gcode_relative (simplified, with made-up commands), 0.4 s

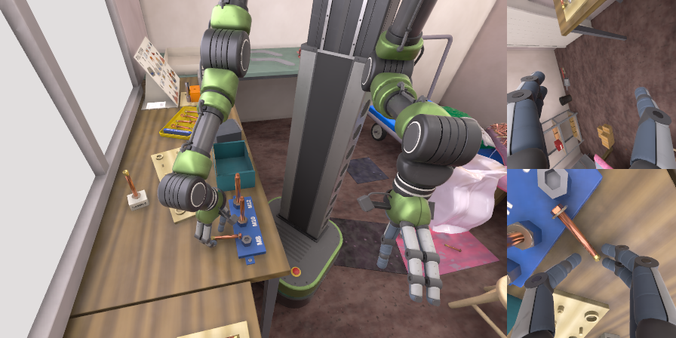R 467 -11 22, 2 3 -100, 98 17 2, 30, tips 0 -24 146, 12 23 147, -12 23 147. L 380 389 195, 62 35 -71, -61 -35 -71, 126, tips 0 75 145, 12 -74 147, -12 -74 147. Base. Camera 697 317 601, -58 -49 -65, -65 76 1

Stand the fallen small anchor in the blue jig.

T1 G91 G1 X0.1 Y-0.4 Z-1.0 A0.0 B0.0 C0.0 S29.7
